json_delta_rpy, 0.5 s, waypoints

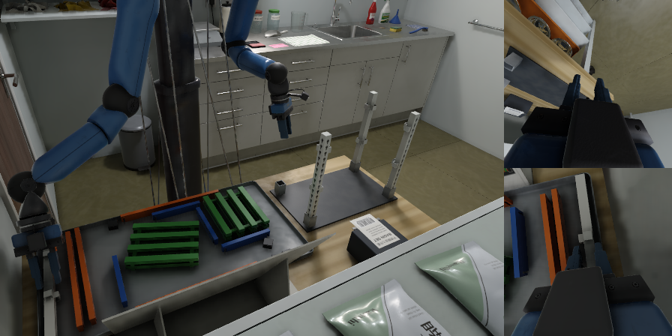R 296 -680 36, 58 -21 -79, -32 -95 1, 26. L 288 188 117, 27 6 -96, -34 94 -4, 29. Base. Camera 977 -754 730, -56 62 -56, 72 69 5

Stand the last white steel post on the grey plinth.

{"right": {"position": {"x": -0.2, "y": 1.5, "z": -7.6}}, "left": {"position": {"x": 0.1, "y": 0.1, "z": 0.0}}, "base": {"forward": 0.0, "left": 0.1, "turn_left": 0.0}}
